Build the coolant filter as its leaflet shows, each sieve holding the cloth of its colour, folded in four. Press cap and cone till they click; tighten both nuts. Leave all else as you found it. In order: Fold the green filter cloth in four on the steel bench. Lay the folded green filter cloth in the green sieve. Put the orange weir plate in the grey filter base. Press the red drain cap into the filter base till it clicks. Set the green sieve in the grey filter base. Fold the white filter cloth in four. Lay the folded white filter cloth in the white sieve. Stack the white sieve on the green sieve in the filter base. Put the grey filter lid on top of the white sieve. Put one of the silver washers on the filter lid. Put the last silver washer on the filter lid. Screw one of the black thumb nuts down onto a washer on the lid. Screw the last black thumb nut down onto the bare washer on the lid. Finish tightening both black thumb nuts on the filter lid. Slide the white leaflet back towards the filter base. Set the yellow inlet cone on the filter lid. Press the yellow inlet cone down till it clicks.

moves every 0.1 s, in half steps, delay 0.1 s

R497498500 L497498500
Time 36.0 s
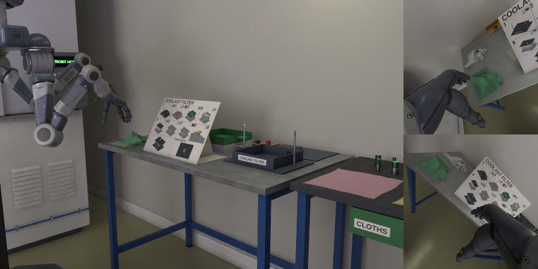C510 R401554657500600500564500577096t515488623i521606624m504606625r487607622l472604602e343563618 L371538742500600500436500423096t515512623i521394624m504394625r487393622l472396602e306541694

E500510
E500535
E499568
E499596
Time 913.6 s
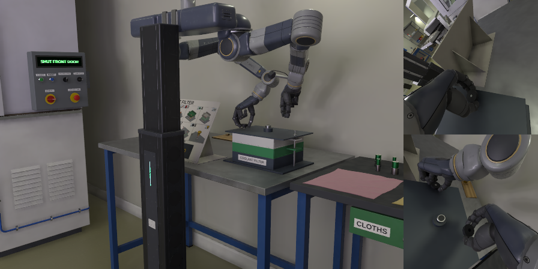C510 R589548649500600500498500600023t515525624i524564626m506564625r490543556l478542551e580469552 L547563675499600500599501487026t516476624i524435625m507434625r490457556l478458551e528471712

Lt500508500i500489500m500489500r500500503l501502503
L497498498t499506500m499491500r500501504l500501503
Lr500502507l501502505
Lt499501500r500501504l500501503
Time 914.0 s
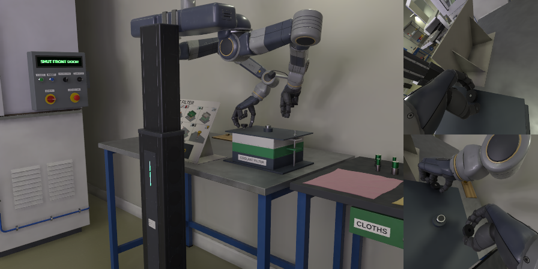C510 R589548649500600500498500600023t515525624i524564626m506564625r490543556l478542551e580469552 L547563675499600500599501488044t516483624i524424625m507424625r490458559l478459553e528471712

Lr500499504l500500502
Lr500500502l501501503
Lr500500502
Ll501501503
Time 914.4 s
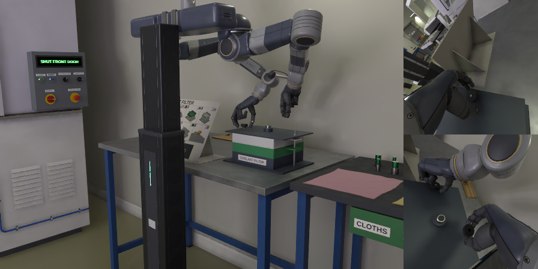C510 R589548649500600500498500600023t515525624i524564626m506564625r490543556l478542551e580469552 L547563675500600500599500488045t515483624i524423625m506423625r490459564l478461557e528471712

Lr500501501
L497500500500496500500r500501501
L497500500500472500500
L496500499500446500500r500500501
L497498500500436500500
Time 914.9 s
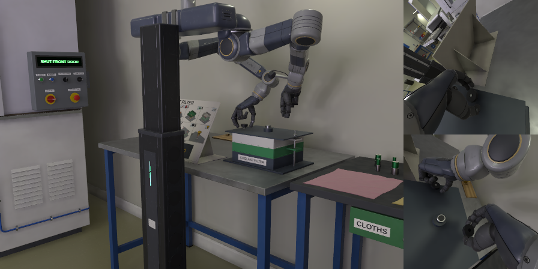C510 R589548648500600500498500600023t515525624i524564626m506564625r490543556l478542551e580469552 L547563674499600500600501497045t515483624i524423625m506423625r490460565l479461559e528471713

L496498502500434500500
L496500502500434500500
L496500499500436500500e472492542
L497498498500436500500
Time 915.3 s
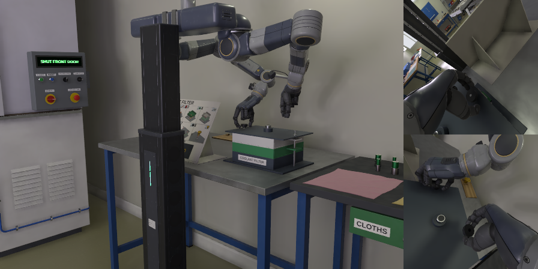C510 R589548649500600500498500600023t515525624i524564626m506564625r490543556l478542551e580469552 L547563675499600500589501545045t515483624i524423625m506423625r490459566l479461560e522472723

L497498500498434499500
L497498500498434499500
L497498500500436500500
L496500502500436500500
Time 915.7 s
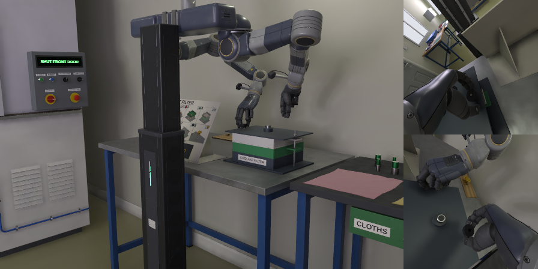C510 R589548649500600500498500600023t515525624i524564626m506564625r490543556l478542551e580469551 L547563674499600500551501586045t515483624i524423625m506423625r490459566l479461560e513468734

L496500502500434500500
L496498499500434500500
L498498499500436497500
L497500500500436497500
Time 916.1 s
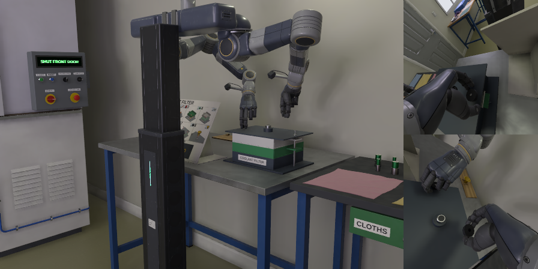C510 R589548649500600500498500600023t515525624i524564626m506564625r490543556l478542551e580469551 L547563674499600500509500600045t515483624i524423625m506423625r490459566l479461560e507465739

L497498500500434500500
L497498500500434500500
L497498500500434500500
L498500499501434498500
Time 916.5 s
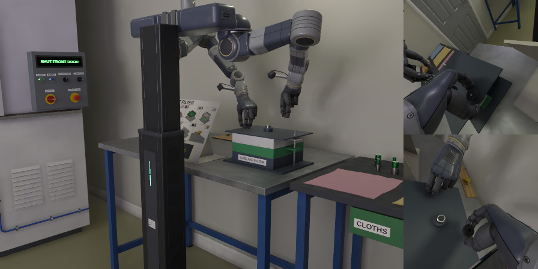C510 R589548649500600500498500600023t515525624i524564626m506564625r490543556l478542551e580469551 L547563675499600500455500589045t515483624i524423625m506423625r490459566l479461560e503454739

L498500499501436498500
Rt503515497 L498498499500436500500
L498498499500434497500e526486467
L500498500501434498500e521508483
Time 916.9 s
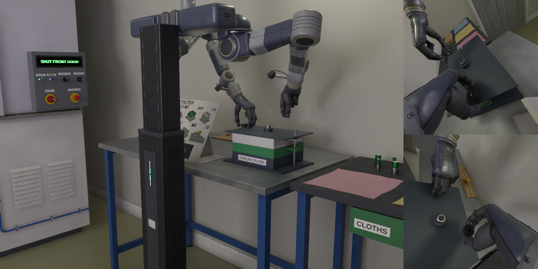C510 R589548649500600500498500600023t515525624i524564626m506564625r490543556l478542551e580469551 L547563674499600499421500561045t515483624i524423625m506423625r490459566l479461560e508447731

L498500503503436500500e518526499
L496500502503436500500e517546511
L494500501500434500500e515566520
L497500500500434500500e514586521
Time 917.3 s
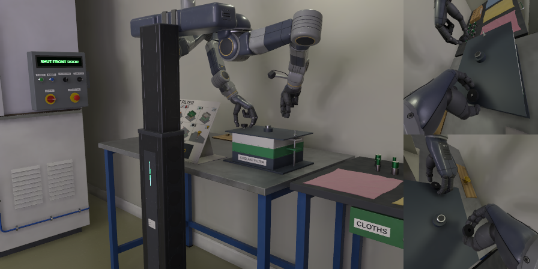C510 R589548649500600500498500600024t516525625i524564626m506563625r490543556l478542551e580469552 L547562674500600500401500516045t515483624i524423625m506423625r490459566l479461560e512453730

L497500500502434501500e521584506
L497500500502434501500
L498500499501436498500
L500500500501436498500e534542460
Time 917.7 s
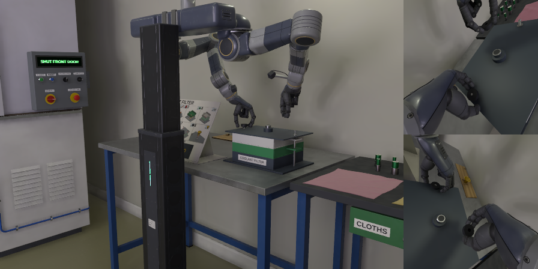C510 R589548649500600500498500600024t516525625i524564626m506563625r490543556l478542551e580469551 L546563675499600499406499466045t515483624i524423625m506423625r490459566l479461560e516469731

L500498500503434500500
L498498499503434500500e527536465
L497500500500434500500e523530464
L497500500500434500500e521518463
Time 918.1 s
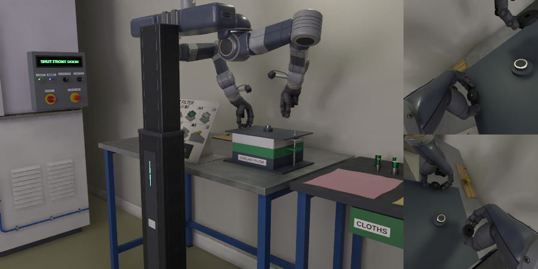C510 R589548648500600500498500600024t516525625i524564626m506563625r490543556l478542551e580469551 L547563674500600500434500425045t515483624i524423625m506423625r490459566l479461560e523478723

L497500500500440500500
L497498500500464500500
hold
hold
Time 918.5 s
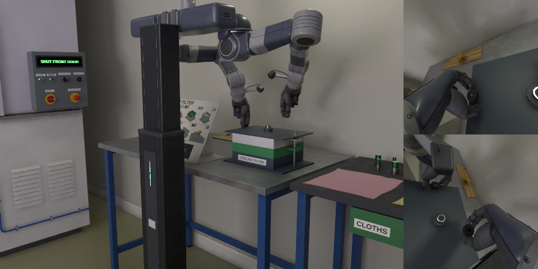C510 R589548649500600500498500600024t516525625i524564626m506563625r490543556l478542551e580469552 L547563674500600499470499405045t515483624i524423625m506423625r490459566l479461560e526483718

hold
L497500500
Lt500496500i500504500m500504500
Lt500495500i500505500m500505500
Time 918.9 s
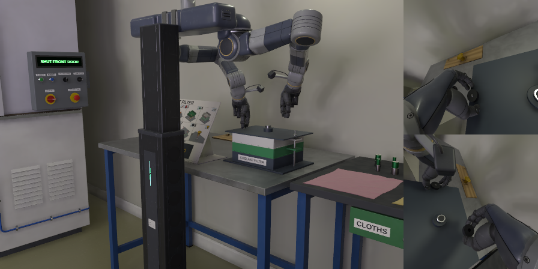C510 R589548649500600500498500600024t516525625i524564626m506563625r490543556l478542551e580469552 L547563674500600499470499405044t515483624i524424625m506424625r490459566l479461560e526483718

Rt501516496 Li500505500m500505500
Lt500496500i500505500m500505500
Lt499496500i500505500m500505500
Li500505500m500505500
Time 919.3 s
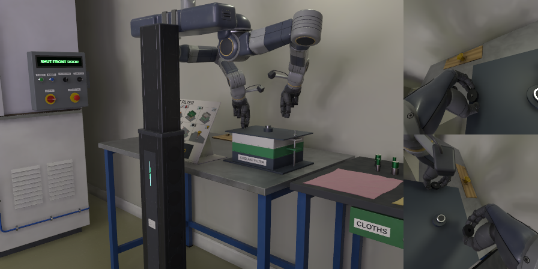C510 R589548649500600500498500600023t515525625i524564626m506564625r490543556l478542551e580469552 L547563674500600499470499405033t516478624i524430625m506430625r490459566l479461560e526483718

Lt500496500i500505500m500505500
Lt500501500i500505500m500505500
Li500505500m500505500
Lt500494499i499502499m500502499
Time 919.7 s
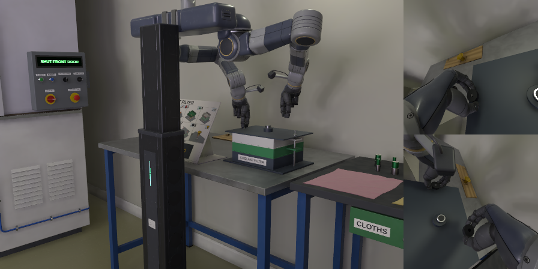C510 R589548649500600500498500600023t515525625i524564626m506564625r490543556l478542551e580469552 L547563674500600499470499405027t515477625i524435626m506435626r490459566l479461560e526483718

Lt501482496i499506498m500505497r500500498l500499498
Lt503472491i498510496m500510495r500500497l501500497
Lt503471490i498513496m499512495
Li498514496m499513495r500500497l501500497
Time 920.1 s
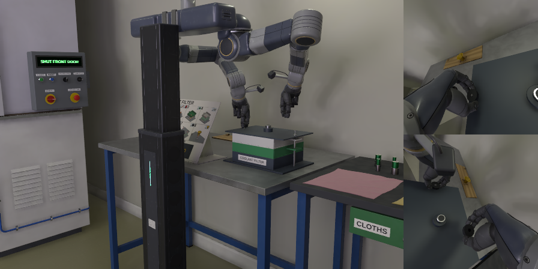C510 R589548649500600500498500600023t515525625i524564626m506564625r490543556l478542551e580469551 L547563674500600499470499405023t515474624i524435625m507436625r490459564l479461557e526483718

Lr500500497
Ll500500498
Lr500500497l500500498
hold
Lt503472490r500499497l500499498
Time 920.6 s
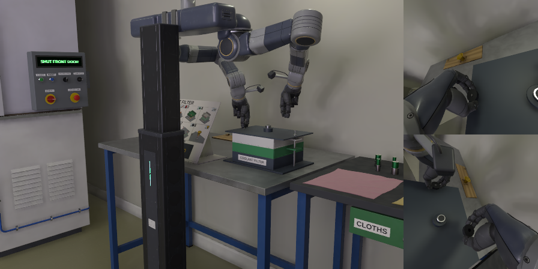C510 R589548649500600500498500600023t515525625i524564626m506564625r490543556l478542551e580469552 L547563674500600499470499405023t515474624i524436625m506436625r490460559l479461554e526483718

L497500500500508500500
L497500500500522500500e498484506
L497500500500524500500t503476492i498513496m500511496r500499498l500499498
Lt503479494i498511497m500508497
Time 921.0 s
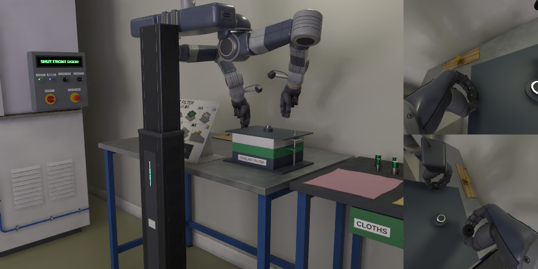C510 R589548649500600500498500600023t515525625i524564626m506564625r490543556l478542551e580469552 L547563674499600500460499408022t515473624i524435625m506437625r490459558l479460552e525481719

Lt502481495i498510497
Lr499499499l500499500
Lt501477493i498512496m500509496l500499500
L497500500500514500500t501478494m500508497
L497500500500538500500t502476492m500509496r500499500
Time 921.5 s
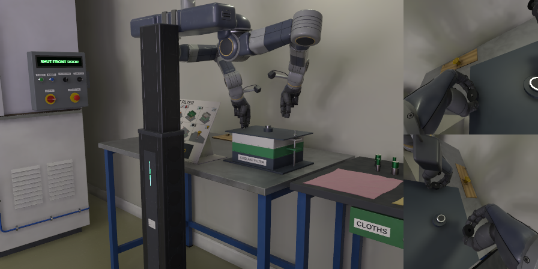C510 R589548649500600500498500600023t515525625i524564626m506564625r490543556l478542551e580469552 L547563674499600500454499411023t515474624i524435625m506437625r490457556l478458551e525480719

L498500499498552499500t502478493e486472525
L497500500498556499500t501480494i499510497m500508497
L497500500500558500500e479466530
L498500499500558500500
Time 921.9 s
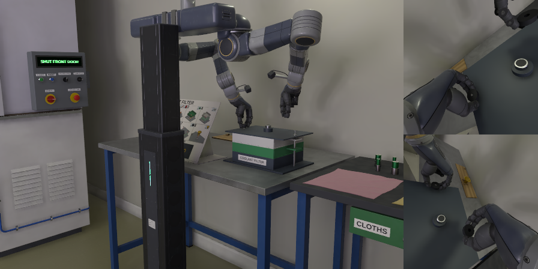C510 R589548649500600500498500600023t515525625i524564626m506564625r490543556l478542551e580469551 L547563675499600500422499438023t516474624i524435625m506437625r490457556l478458551e521474725

L498500499500558500500e474466530
L498500499498556499500t501479494i498511497
L496500499498556499500t501480494e468466531
L496500499498558499500t501479494
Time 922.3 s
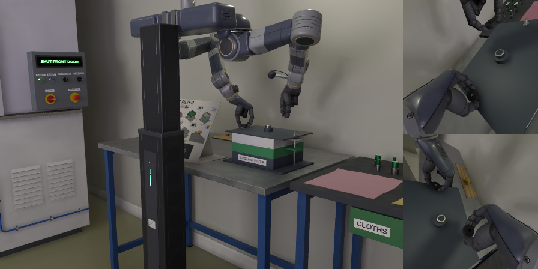C510 R589548649500600500498500600023t515525625i524564626m506564625r490543556l478542551e580469551 L547563675499600500404499471023t515474624i524435625m506437625r490457556l478458551e517468730

L496500499500558500500t501481495e459480536
L496500499500556500500t501478493i498512496m500509496
L496500499498556499500t501479493
L496500499498558499500t501477493i498513496m500510496
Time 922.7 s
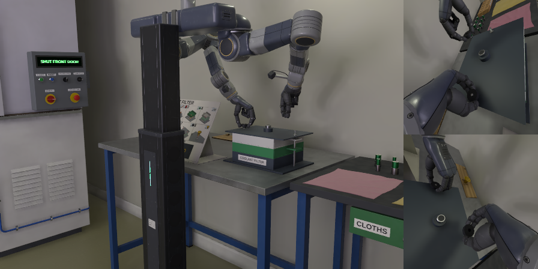C510 R589548649500600500498500600023t515525625i524564626m506564625r490543556l478542551e580469551 L547563675500600500401500515023t515473624i523435625m506436625r490457556l478458551e509462737

L496500499499558502500t502474491i498515495m499511495
Rt503516496 L496500499499556502500t502473491m499512495
L496500499498556499500
L496500499498558499500
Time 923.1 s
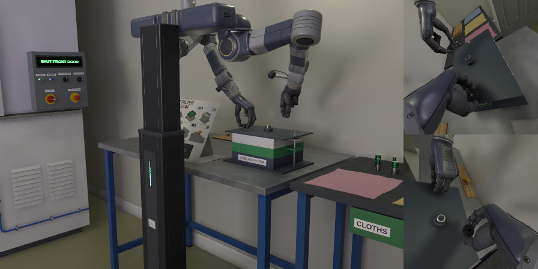C510 R589548649500600500498500600023t515525625i524564626m506564625r490543556l478542551e580469551 L547563675500600500417500555022t515473624i523435625m506436625r490457556l478458551e504455738

L496500499499558502500
L496500499499556502500
L494500501500544500500e510494487
hold
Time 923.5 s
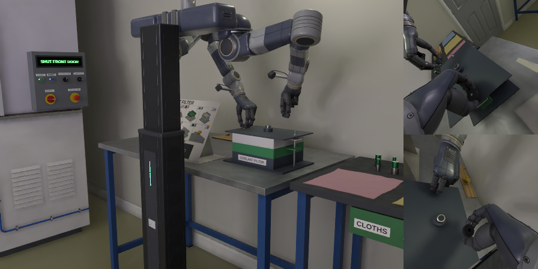C510 R589548648500600500498500600023t515525625i524564626m506564625r490543556l478542551e580469551 L547563674500600500447500585022t515473624i523435625m506436625r490457556l478458551e506450734

L494500501500504500500
Lt501474491i498516495
hold
L496500499500512500500
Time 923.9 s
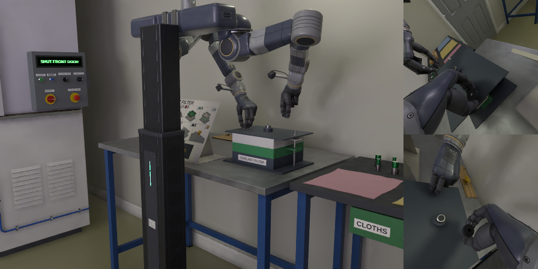C510 R589548649500600500498500600023t515525625i524564626m506564625r490543556l478542551e580469551 L547563675500600500452500588022t515472624i523434626m506436625r490457556l478458551e506450734

L496500499499536502500e507512501
L496500499499552502500e507522508
L496500499500556500500t501477492i499514495m500511495e507536513
L496500499500556500500t501476492i499515495m500512495e506542515
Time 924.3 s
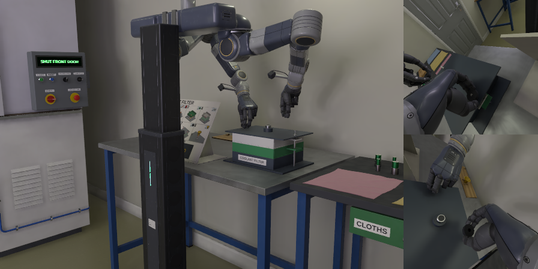C510 R589548649500600500498500600023t515525625i524564626m506564625r490543556l478542551e580469551 L547563674500600500479500598022t514472624i523435625m506436625r490457556l478458551e508452734

L494500501500556500500t502474491i498516495e507548513
L494500501500558500500t502477492i498514495m500511495
L494500501500558500500t503474491i498515495m500513495e522536492
L494500501500558500500e524540488
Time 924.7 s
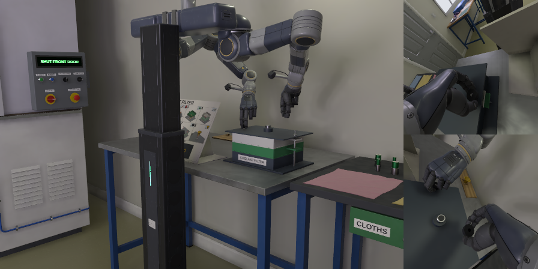C510 R589548648500600500498500600023t515525625i524564626m506564625r490543556l478542551e580469551 L547563674500600500528500596022t513473624i524435625m506436625r490457556l478458551e511463735

L494500501500558500500
L494500501500558500500i497515495
L494500501500556500500
L495500503500556500500
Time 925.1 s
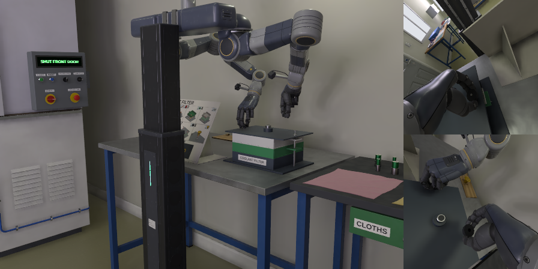C510 R589548648500600500498500600023t515525625i524564626m506564625r490543556l478542551e580469551 L547563674500600499562500579022t513473624i524435625m506436625r490457556l478458551e516468731

L495500503500558500500
L496500502502558501500
L496500502502558501500t506474491
L496500502500558500500e522510462
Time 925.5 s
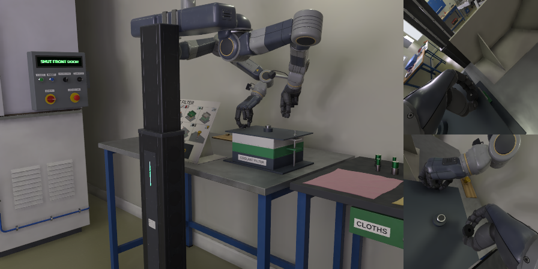C510 R589548648500600500498500600023t515525625i524564626m506564625r490543556l478542551e580469552 L547563674499600500589501545022t513473624i524435625m506436625r490457556l478458551e522470723

L495498503500558500500e519518469
L495498503501558498500
L495500503501558498500
L496500505500546500500
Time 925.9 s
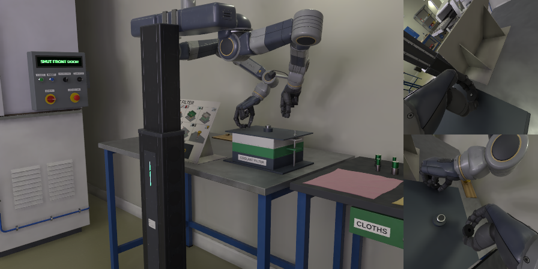C510 R589548648500600500498500600023t515525625i524564626m506564625r490543556l478542551e580468552 L547563674500600500600500503022t514473624i524435625m506436625r490457556l478458551e526473716

hold
hold
L496498505501500498500
hold
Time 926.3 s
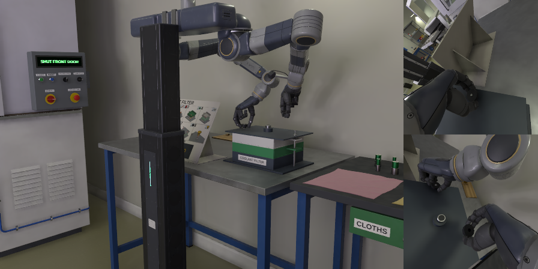C510 R589548648500600500498500600023t515525625i524564626m506564625r490543556l478542551e580468552 L547563674499600499599501488022t514473624i524435625m506437625r490457556l478458551e528472712

hold
Lt502486497i499508498m500506498
L498500503500500500500t500500499i500501500m500501500
Lt500501500i500498500m500499500
Rt501516496 L498500503t500502500i500497500m500497500
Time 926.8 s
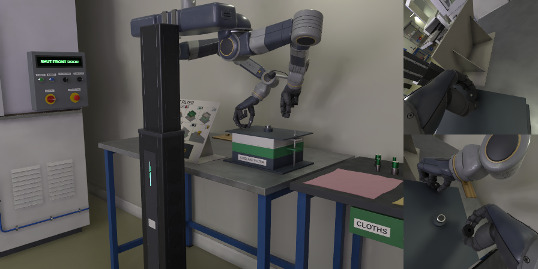C510 R589548648500600500498500600023t515525625i524564626m506564625r490543556l478542551e580468552 L547563674499600500599501487024t514475624i524435625m506436625r490457556l478458551e528472712

Lt501502500i500496500m500496500
Lt501506500i500492500m500491500r500501502l500501501
Lt502508500i500491500m500488500r500500504l501502505
Lt501506500m500492500r500501505l500501503
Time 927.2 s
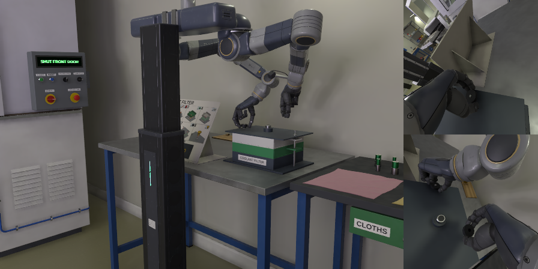C510 R589548649500600500498500600023t515525625i524564626m506564625r490543556l478542551e580469552 L547563675499600500599501487033t514478624i524431625m506431626r490457556l478458551e528472712

Lt501502500r500503505l501502506
Lr500503504
Lt500499500r500502503
Lr500500502l500500502
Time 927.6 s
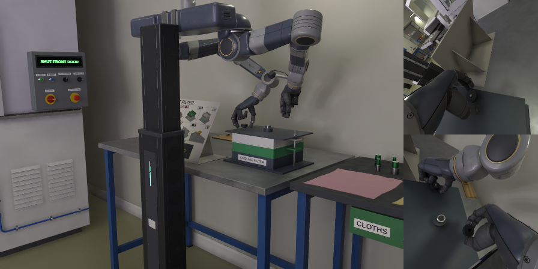C510 R589548649500600500498500600023t515525625i524564626m506564625r490543556l478542551e580469552 L547563674500600500599500488045t515483624i524424625m506423626r490460563l479461558e528472712

Lr500500502
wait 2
L497498500500472500500r500499501
L497498500500444500500
L496500502500434500500
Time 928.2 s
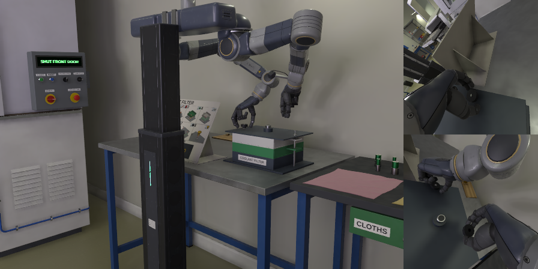C510 R589548648500600500498500600023t515525625i524564626m506564625r490543556l478542551e580469552 L547563674500600500600500496045t515483624i524424625m506423626r490460566l478461559e527472714

L496500502500434500500
L497498500500434500500
Rt503516496 L496498499500434500500
L496498499500434500500e468490544
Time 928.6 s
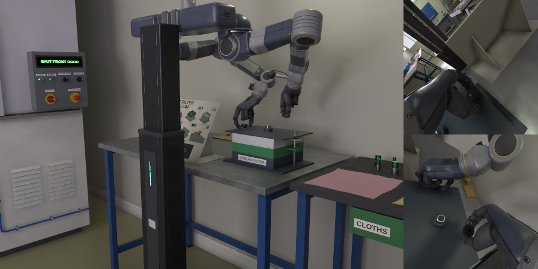C510 R589548649500600500498500600023t515525625i524564626m506564625r490543556l478542551e580469552 L547563675499600500589501545045t515483624i524424625m506423626r490460566l478461559e522473724

L497498500498436499500
L497498500498436499500
L497500500500434500500
L496500502500434500500
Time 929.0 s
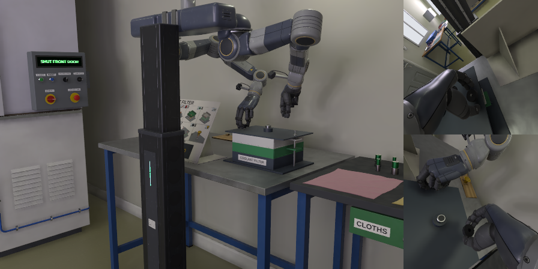C510 R589548649500600500498500600023t515525625i524564626m506564625r490543556l478542551e580469551 L547563674499600500557501582045t515483624i524424625m506423626r490460566l478461559e514471733

L497498500500436500500
L497498500500436500500
L497498500500434497500
L496500499500434497500
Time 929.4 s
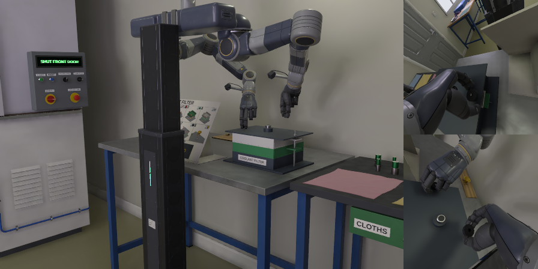C510 R589548649500600500498500600023t515525625i524564626m506564625r490543556l478542551e580469551 L547563674499600500510500600045t515483624i524424625m506423626r490460566l478461559e506466740

L497500500500436500500
L497498500500436500500
L498498499500434500500
L498500499501434498500
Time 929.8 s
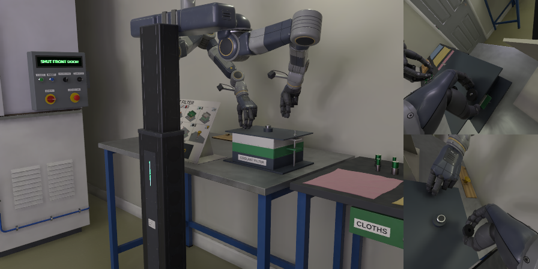C510 R589548649500600500498500600023t515525625i524564626m506564625r490543556l478542551e580469551 L547563675499600500461500592045t515483624i524424625m506423626r490460566l478461559e503458741

L498500499501434498500
L498498499498436499500
L500498500500436497500e528480458
L499498502501434498500e525500471
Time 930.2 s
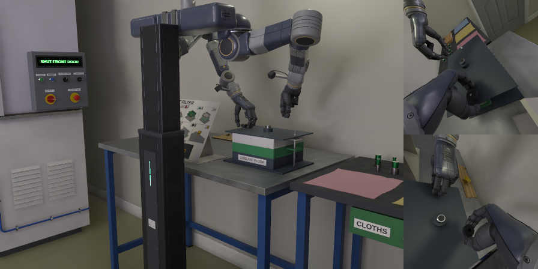C510 R589548648500600500498500600023t515525625i524564626m506564625r490543556l478542551e580469551 L547563674500600498417500556045t515483624i524424625m506423626r490460566l478461559e510447728

L498500503503434500500e521518489
L497500500502434501500e518538506
L496500499502436501500e516558515
L497500500503436500500e517576521
